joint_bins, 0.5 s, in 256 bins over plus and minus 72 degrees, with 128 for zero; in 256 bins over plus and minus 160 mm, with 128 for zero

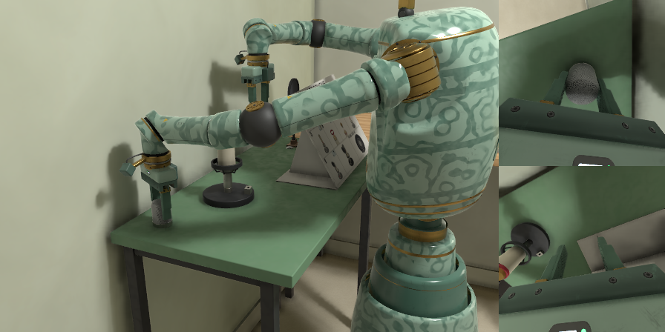R joints 106 34 -90 101 -120 113 50, 487 -139 220, 0 1 -100, -34 -94 -1, 53. L joints 79 23 -72 45 102 -101 -79, 638 269 37, 0 0 -100, 76 -65 0, 47. Torso joints 298. Base. Camera 124 1265 528, 26 -91 -33, -96 -26 -3

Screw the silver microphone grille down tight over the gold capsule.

128 128 128 128 128 128 128 123 137 133 125 139 140 115 144 96 128 128 128 128
